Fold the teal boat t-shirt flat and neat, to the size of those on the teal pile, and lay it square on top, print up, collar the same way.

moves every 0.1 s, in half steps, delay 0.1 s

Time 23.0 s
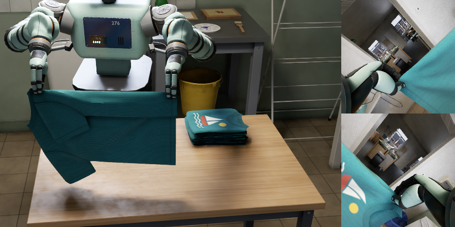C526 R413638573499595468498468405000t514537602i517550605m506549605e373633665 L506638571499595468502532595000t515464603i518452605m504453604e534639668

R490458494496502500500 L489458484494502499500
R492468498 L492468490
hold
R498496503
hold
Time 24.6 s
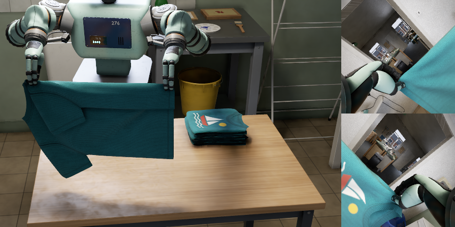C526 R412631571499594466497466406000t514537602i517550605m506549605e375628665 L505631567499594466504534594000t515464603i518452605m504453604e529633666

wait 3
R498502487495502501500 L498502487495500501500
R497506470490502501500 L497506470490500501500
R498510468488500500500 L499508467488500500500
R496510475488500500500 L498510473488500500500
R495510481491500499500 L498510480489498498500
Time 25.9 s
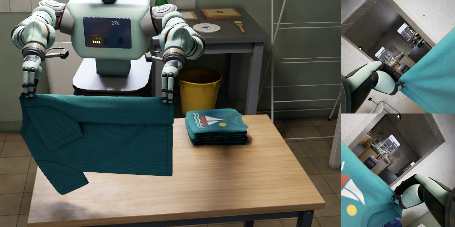C526 R411637560498589455497455411000t514537602i517550605m506550606e380629665 L504637557498589455503545589000t515464603i518451605m504453604e524635664

R499512518 L500514516
R498514522e478514501 L498516522
R496514526503500499500 L499514525503500499500
R500516528 L501514526
R500514528 L500514528503502499500
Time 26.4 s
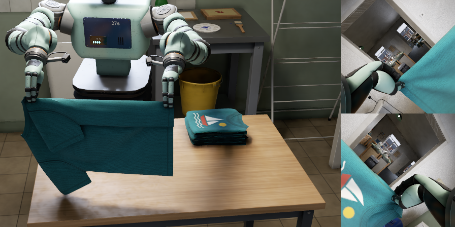C526 R411642565498590456497456410000t514537602i517550605m506550606e374634665 L504642561499590456503544590000t514464603i517451605m504453604e529641666

R499514530503500499500 L499512530
R498512531504500500500 L500510531504500500500e519508511
R499512532504500500500 L499512532
R500510535504500500500 L500510535504500500500
R499512537505500499500 L500512535504500500500
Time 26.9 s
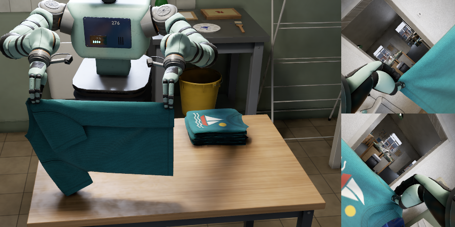C526 R412647573498591458497458409000t514537602i517550605m506550606e367639667 L505647569499591458503542591000t514464603i517451605m504453604e536645670

R500512535 L500512535504500500500
R500512535504500500500 L499512537504500500500
R499514537504500500500 L500512535504500500500
R500514535504500500500 L500514535504500500500
R499516532504500500500 L500516535504500500500
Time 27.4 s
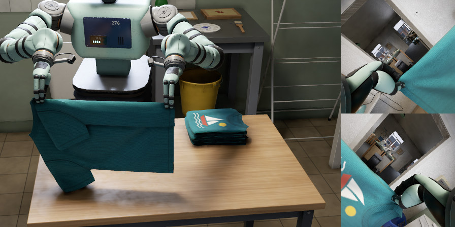C526 R412651582498592461497461408000t514537602i517550605m506550606e362644669 L505651579498592462503538592000t514464603i517451605m504453604e542649675

R499516532503500499500 L501518533
R499520532503500499500 L499518532503500499500
R501520533504500500500 L499518532505500499500
R501522533504500500500 L499520532
R499522532 L499522532
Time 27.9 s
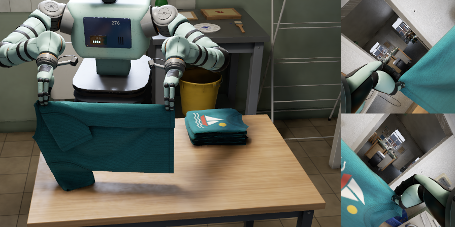C526 R412657591498593464497464407000t514537602i517550605m506550606e358650671 L505657587499594465503535593000t514464603i517451605m504453604e548653679

R499522532503500499500 L500522531503500499500
R499524532504500500500e486512508 L500524531504500500500
R499524532 L499524532
R499524532503500499500 L499524532503500499500
R500524531503500499500 L499524532503500499500
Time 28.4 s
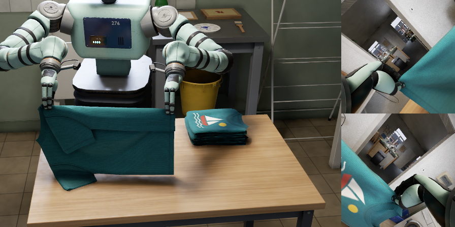C526 R413665599498594466497466406000t514537602i517550605m506550606e354654674 L506665596499594467503533594000t514464603i517451605m504453604e552657685

R499526532504500500500 L499524532
R499524532 L499524532504500500500
R499526532503500499500 L501524533
R499526532503500499500 L501524533
R501526533503500499500 L499526532503500499500
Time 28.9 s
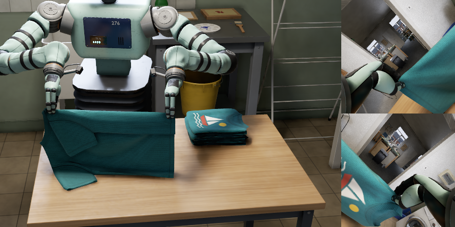C526 R413673608499595469497469405000t514537602i517550605m506549606e351660677 L506673604499595469503531595000t514464603i517451605m504453604e556660691

R501526533503500499500 L499526532
R501526533503500499500 L501526533503500499500
R500528535504500500500 L500528535504500500500
R500528535 L500528535
R498528534 L500528535503500499500
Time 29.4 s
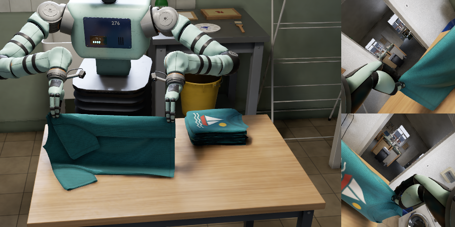C526 R413681617499596471497471404000t514537602i517550605m506549606e349666681 L506681613499596471503529596000t514464603i517451605m504453604e560664698

R498528534503500499500e492514514 L498528534
R500528535 L499528532503500499500
R500530535503500499500 L501528533
R499528532 L501526533502500501500
R499526532502500501500 L501526533
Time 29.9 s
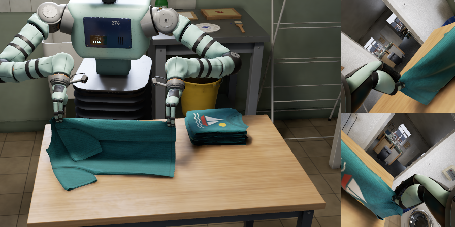C526 R413690626499596473497473404000t514537602i517550605m506549606e346672686 L507690622499596473503527596000t514464603i517451605m504453604e563667705

R499526532 L499526532503500499500
R501524533502500501500 L499526532
R499524532 L499524532e507504523
R500524531 L499524532
R500526531 L499524532
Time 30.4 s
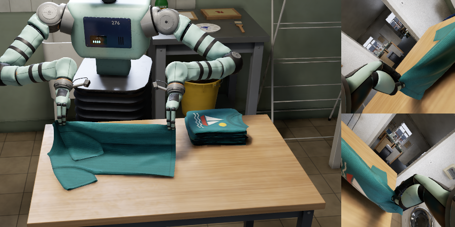C526 R414698634499597474497474404000t514537602i517550605m506549606e345677691 L507698631499597474503526597000t514464603i517451605m504453604e565669712

R499526532 L499524532
R499524532e494512515 L500524531
R500522531 L500522531
R500522531 L500520531
R500522531 L500520531
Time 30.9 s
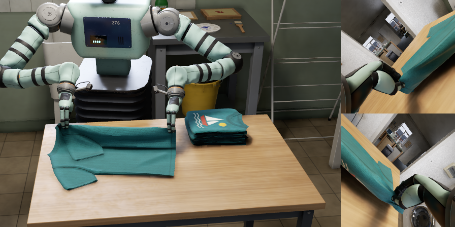C526 R414706643499597474497474404000t514537602i517550605m506549606e344682696 L507705639499597474503526597000t514464603i517451605m504453604e566672720

R500520531 L499520530
R500518528 L500520528
R499518525 L501518526
R499516525 L499516525
R500514523e497506510 L500514523
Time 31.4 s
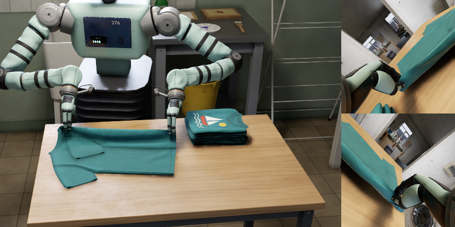C526 R414712650499597474497474404000t514537602i517550605m506549606e343686701 L507712647499597474503526597000t514464603i517451605m504453604e567674727

R500514523e498506508 L500512523
R500512523e498508511 L500512523
R499512521 L499512521
R499510521 L499510521
R499510521 L499508521
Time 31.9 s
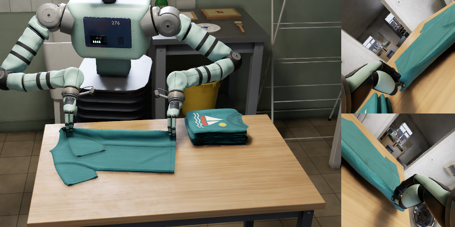C526 R414716656499597474497474404000t514537602i517550605m506549606e343688704 L508716652499597474503526597000t514464603i517451605m504453604e567676732

R500508519 L500508519
R499508518 L501508517
R500506516 L500508516
R501506514 L498504515
R499502509 L498500511
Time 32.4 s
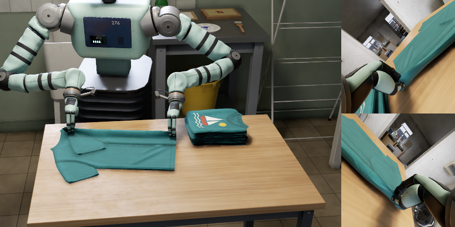C526 R415719660499597474497474403000t514537602i517550605m506549606e342691708 L508719657499597474503526597000t514464603i517451605m504453604e567676737

L500498504
R499498502
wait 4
R500498500
hold
hold
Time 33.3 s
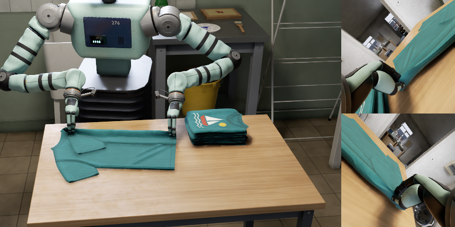C526 R415719661499597474497474403000t514537602i517550605m506549606e343691708 L508719658499597474503526597000t514464603i517451605m504453604e567676738

hold
R498496503t503527484i499477488 Lt503471483i499523488m500511495
Rt501514494i499486495m498492496 L500496504t501484493i500514494m500505498
R500496504t499497501i500497499m498499499 Lt499502500i500502499m499498500
R500496504t499491502i500502500m498502500 L500496504t498507501i500498500m499497500
R500496504t499487502i501505500m499506500 L500496504t498512501i499494500m499493500
R500494504i501503500m499504500 L499494506t498509501i499496500m500496500
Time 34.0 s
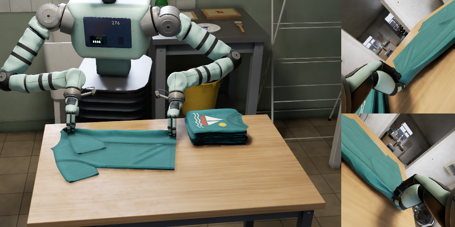C526 R415719661499597474497474403004t513533603i517549605m504550605e343691709 L508719658499597474503526597004t514467603i518451605m503451605e567676738

R500494504t500491501i500506500m499506500 Lt499510501i500493500m500493500
R499496506t500497500i500502500m500502500 L500496504t500503500i500497500m500497500
R499496506t500495500i500506500m500506500 L499496506t500505500i500494500m500494500
R499496506t500499500i500502500m500502500 L499494506t500501500i500498500m500498500
R499494506501500498500t500494500i500507500m500507500 L499494506t500506500i500493500m500494500
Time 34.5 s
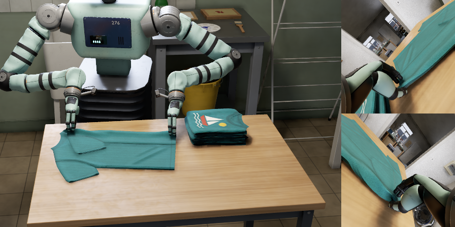C526 R415718662499597474497474403022t513522604i518556605m503556605e343692709 L508718659499597474503526597022t512478604i518444605m503444605e568676739

R499494506503500499500t500498500i500502500m500502500e499498497 L500494507503500499500t500502500i500498500m500498500
R499496506t500493500i500507500m500507500e502498497 L500494507t501507500i500493500m500493500
R500494507503500499500t500498500i500502500m500501500e503500499 L499494506503500499500t501502500i500498500m500498500
R500492507503500499500t500493500i500507500m500506500 L499494506504500500500t500507500i500493500m500493500
R498490503503500499500t500494500i500506500m500505500 L498490503t500506500e506488490
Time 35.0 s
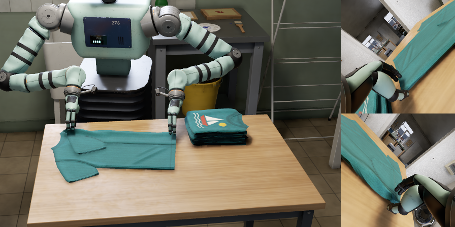C526 R415718664499597476497476403035t513516605i518563605m503563605e343692709 L508718660500597476503524597035t513484604i518437605m503437605e568675739

R498484499504500500500i500505500 L498482499504500500500i500495500m500495500
R499474497506500501500 L499472497505500499500
R499462495507500500500 L499460495507500500500
R498452492507500500500 L499452490509500501500
R498450487507500500500e522504483 L498452487507502500500
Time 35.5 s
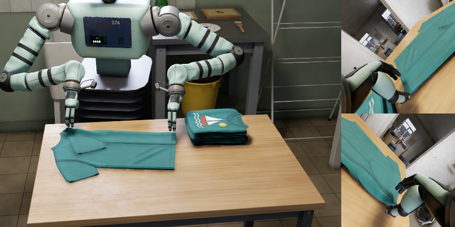C526 R415712663499598481497481402046t512510605i518568605m503568605e345693709 L508712660499598481503519598046t513490604i518431605m503431605e570670734

R499456486507500500500e522502478 L498454487507502500500
R500460484507500500500e524502479 L498458485507500500500
R501464482e523500481 L498464480505500499500
R500468477504502500500e520494477 L498468476504500500500
R500470472504502500500 L498468473504500500500
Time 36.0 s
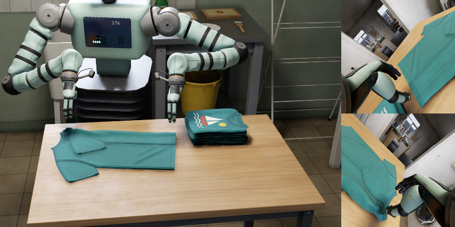C526 R415701659500599488497488401046t512510605i518569605m503568605e351693704 L508701655500599488504512599046t513490604i518431605m503431605e572664725

R503470467504500500500 L498468468504500500500
R506470462 L497470461504500500500
R507470457503500499500 L498472457503500499500
R508472456503500499500 L497472454503500499500
R508476451503500499500 L496474451
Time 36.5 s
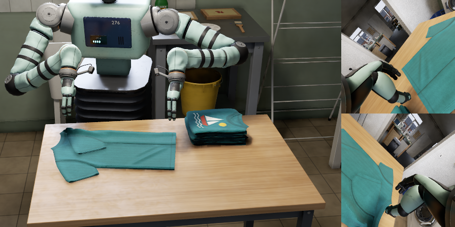C526 R417693648499600492497492400046t512510605i518569605m503568605e357690695 L507693645500600492504508600046t513490604i518431605m503431605e570660714

R508478447 L496476449502500501500
R509478445500500500500 L496480444
R508480447500500500500 L497482447500500500500
R503486467 L498486468
hold
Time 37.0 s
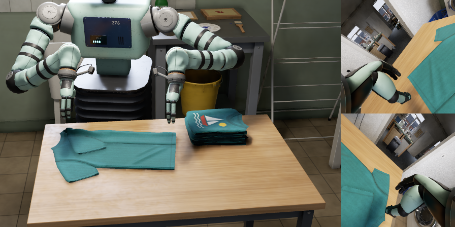C526 R419688633499600495497495400046t512510605i518569605m503568605e362682686 L507688630499600495504505600046t513490604i518431605m503431605e564660703

hold
hold
hold
hold
L498498499
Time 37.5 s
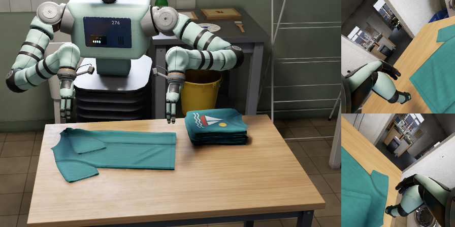C526 R420687632499600494497494400046t512510605i518569605m503568605e362682685 L507687629499600495504505600046t513490604i518431605m503431605e564660702

L498498499
L499498502
hold
hold
R507514469503500499500t500501500i500499500m500499500 L498512487501500498500t500499500
R512530437t500502500i500498500m500498500 L499528471503500499500t500498500i500502500m500502500
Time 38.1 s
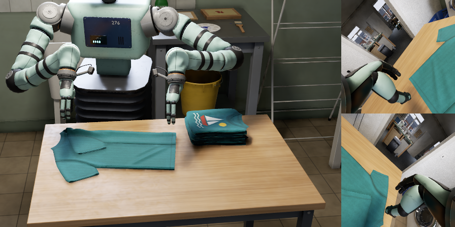C526 R419688632499600494496494400046t512510605i518569605m503568605e362682685 L507688628499600495504505600046t513490604i518431605m503431605e564660702

R514534429503500499500t501506500i500497500 L497534466503500499500t500494500i500503500m500501500
R515532432t500503500i500498500m500498500 L498534468503500499500t500498500i500502500m500502500
R512530437501500498500t500505500i500497500m500498500 L498530473t500496500i500503500
R510530443t500510498i500493499m500496499 L498528476500500500500t501489498i500507499m500505499
R510528448t500502500i500499500m500499500 L500528477502500501500t500501500i500501500m501500500
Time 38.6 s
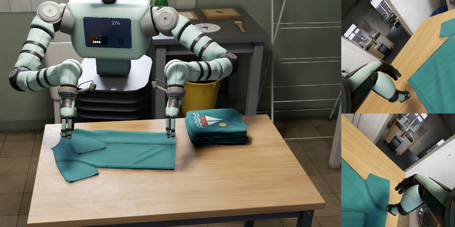C526 R423697613499600499496499400039t513514605i518566605m503566605e367677680 L507697620500600498504502600040t513486604i518434605m503433605e559666698

R509528450498500499500t500506499i500496499m500497499 L499528478t500494499i500504500m500503500
R509528454501498498500t500496501i500501501m500499501 L498528480501500498500t499504501i500499501
R508526458t500498500i500499500m500498500 L498526480t500501500i500502500
R507526465498500499500 L496524484t500500501m500500501
R504524470t500500501i500498500m500498500 L498522487500498500500t500494499i500505499m500501500
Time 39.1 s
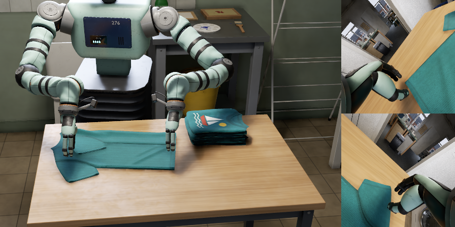C526 R426706599500600500497500400032t513518604i518562605m503563605e375673676 L507706613500600500504500600033t513483604i518437606m503436605e554670695

R505522475t500504500i500498500 L499522490t500499500i500501500m501500500
R502524480t500501500i500499500 L499522490t500493498i500505499m500504499
R502522485500500500500 L497524493t500502500i500499500m500503500
R501522487 L499522495
R502522489 L499520495t500504501
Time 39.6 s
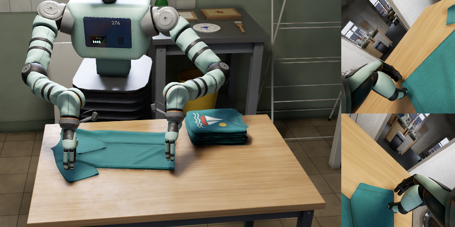C526 R428714592499600500497500400029t513519604i518560605m503561605e382670674 L507714609500600500503500600025t513478603i518442605m503439605e551673694

R501520491 L498520496
R500516496 L497516498
R498512499 L498514499
R497510501 L499510502
R499510502 L498508503
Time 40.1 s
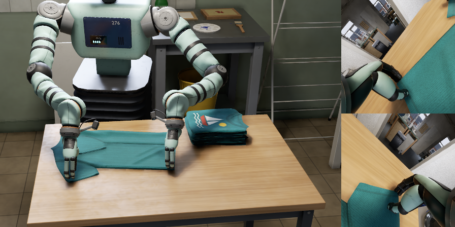C526 R428720589500600500497500400030t513518604i518560605m503561605e386669674 L507720608500600500503500600030t513482604i518440605m503440605e549676694

R500506504 L498506503
R498504503 L499504502
R498502503 L499502502
R498502503 L499502502
hold
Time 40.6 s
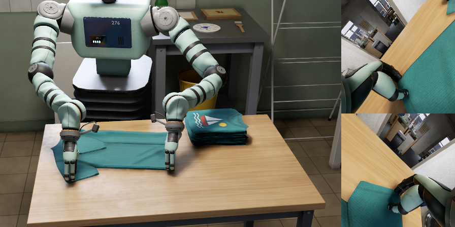C526 R428722589500600500497500400030t513518604i518560605m503561605e387670674 L507722608500600500503500600029t513482604i518440605m503440605e548677694

Lm500499500
Ri500500501
hold
Rt500501500i500498500m500498500 Lt500498500i500501500m500502500
R498502503t500505499i500497499 L498502503t500495500i500502500m500501500
R499502506t501512498i500493498m500496499 L499502506t501489498i500506499m500503499
R498502508t501516496i500490497m500494498 L499502506t502484496i500509498m500505499
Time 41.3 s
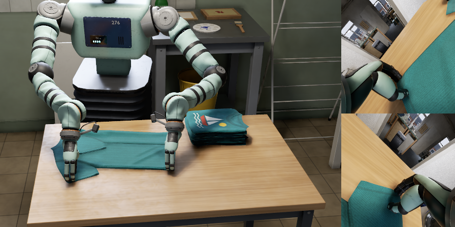C526 R428722589500600500497500400028t513519604i518559605m503560605e387670674 L507722608500600500503500600028t512481604i518441605m503440605e548677694

R498500508 L499502506t502485496i500509498m500505499
R499500506t501510497i500493499m500495499 L499500506m500504499
R498498508 L500498507t500494499i500504499m500503500
R499498509m500497500 L500498507i500504499m500503500
R498498508t500503499i499497499 L499498506t500496499
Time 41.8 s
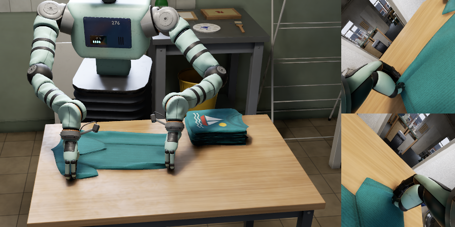C526 R428723590499600500497500400003t514535600i518549603m503553603e385671675 L507723609500600500503500600005t514466601i518450603m503446603e549677695

R498498508t500504499i499496499m500497500 L498498508t500496499i500505499m500503500
R498498508 L498498508t500495499m500503500
R498498508 L500498507
R498498508t501505499i500495499m500498500 L500498507t500494498i499505499m500503500
R500498507 L499498506t500494498i499506499
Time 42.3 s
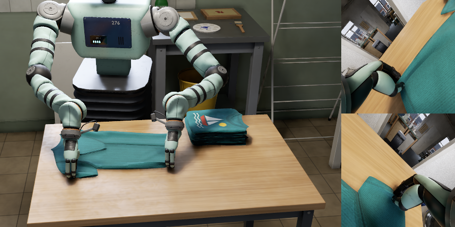C526 R428723592499600500497500400000t514536601i517548603m503549603e384672675 L507723611500600500503500600002t514464601i518451603m503449604e550677696

R500500507t501506499i500494499m500498500 L499500506
R498500508m500498500 L499500509t500493497i500507498m500503499
R498500508t501507498i500493498m500498500e494498499 Li500507498m500504499
Ri500492497m500497499 L500500504t500492497
Rt501508497
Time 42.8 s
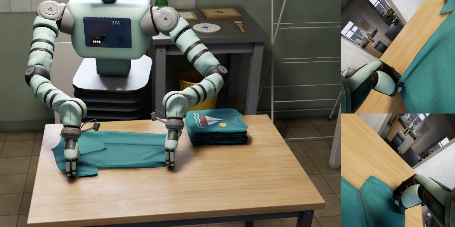C526 R429722593500600500497500400000t514536602i517548604m503547604e383673675 L507722612500600500503500600001t514465602i517451604m503451604e550678697

Li500507497
Lt500491497i500508497
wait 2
R498490503 L499496502m500503499
R498478503498500499500 L499490502498500499500
R500470504 L500488500
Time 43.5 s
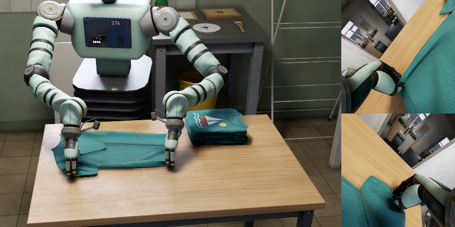C526 R428721593500600500497500400000t514537602i518548604m503546603e382673675 L507722612500600500503500600000t514465602i518452604m503452604e550678697

R499466509497500501500 L499486502497500501500m501503499
R498464511496500500500 L498486503t500491496
R497464512496500500500 L498486503496500500500
R498464515497500501500i499491497 L498486503m500503499
R500464519497500501500 L498488503497500501500
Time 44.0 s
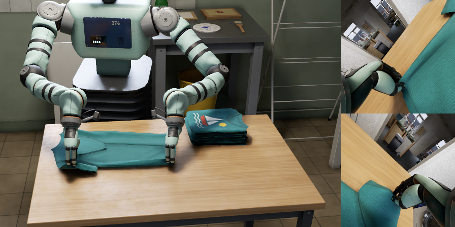C526 R428713595500600496497496400000t514537602i518548604m503546603e379673676 L507719612500600497503503600000t514465602i518452604m504452604e551677697

R500464523496500500500 L498488503496500500500
R500464528m500498500 L499488506496500500500
R499464532497500501500 L499488506496500500500
R499466537496500500500t501509497e483504506 L499490506496500500500
R498470538496500500500 L499490509496500500500
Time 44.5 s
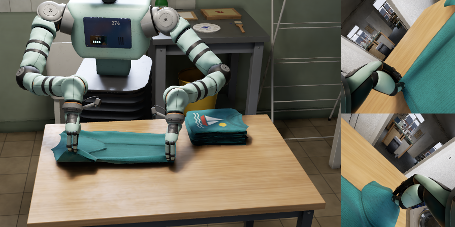C526 R429703602500600492497492400000t513536602i517548604m503545603e374675677 L507717613500600493503507600000t514465602i518452604m504452604e553677699

R499472541497500501500i500491497 L498490511496500500500
R500476547497500501500m501498499 L498492511496500500500
R501480549497500501500t501510496i500490496 L500492512496500500500
R501484549496500500500 L500492512495502501500
R500490551496500500500m500497499 L498494511
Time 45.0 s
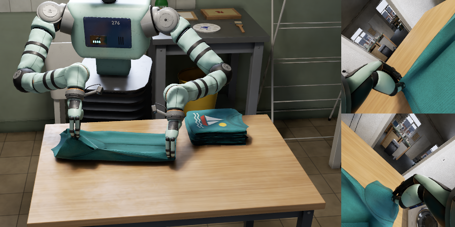C526 R429697614500599488497488401000t514537603i517548605m504545604e370679681 L507715615500599489503511599000t514465602i518452604m504452604e554677701

R502496552497500501500 L497496512496500500500
R502500552497500501500e494522518 L499496513
R500506551497500501500e491522518 L499496513496500500500
R499512548497500501500e493524524 L499498513495500501500
R500514547496500500500e495522525 L500498512496500500500
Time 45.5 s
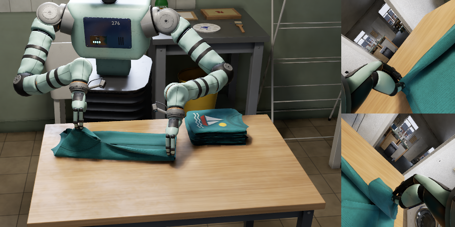C526 R430697628500599484497484401000t514537603i518548605m504545604e368686686 L507715618499599484504516599000t514465602i518452604m504452604e556678705

R501518545496500500500 L498498511496500500500
R500522539497502501500 L497502512496500500500
R500524535497500501500 L498502511496500500500
R499526532496500500500 L499502509496500500500
R499528530497500501500 L498502511496500500500
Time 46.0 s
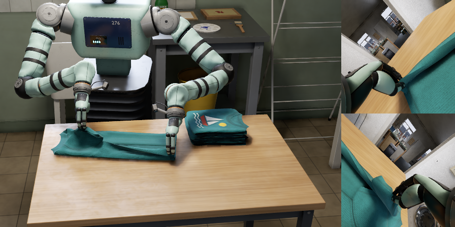C526 R430704638499598480497480402000t514537603i518548605m504545604e366692694 L507716620499598480504520598000t514465602i518452604m504452604e557679708

R499528525497500501500 L498502511496500500500
R499528521497500501500e487504511 L499504509496500500500
R500528516497500501500e487500506 L499504506497500501500
R499528513497500501500 L500502504497500501500
R499526509497500498500 L500504504497500501500
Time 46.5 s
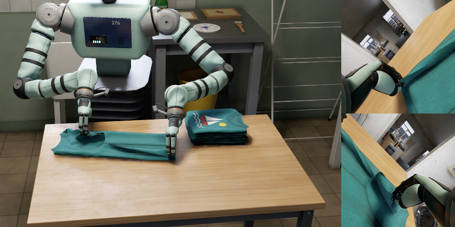C526 R430712644499597477497477403000t514537603i518548605m504545604e363695698 L507718622499597477504523597000t514465602i518452604m504452604e557681711

R498524508 L499504506497500501500
R499522506497500501500 L499504506497500501500
R498516503 L498502503497500498500
R499508502 L499500502498500499500
hold
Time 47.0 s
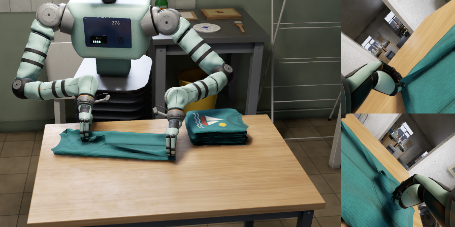C526 R430719645499597475497475403000t514537603i518548605m504545604e361696701 L507720623499597474504526597000t514465602i518452604m504452604e557682713

R499498502
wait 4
L498496503
hold
hold
hold
R498496496 L499496502
R498494492
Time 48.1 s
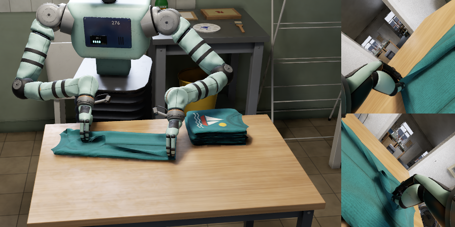C526 R430719645499597475497475403000t514537603i518548605m504545604e361696701 L507720623499597474504526597000t514465602i518452604m504452604e557682714

R498494492
R499496495 L499496502
R499496497
R498494499
Rt500506498i500493498m500499500 L498494503
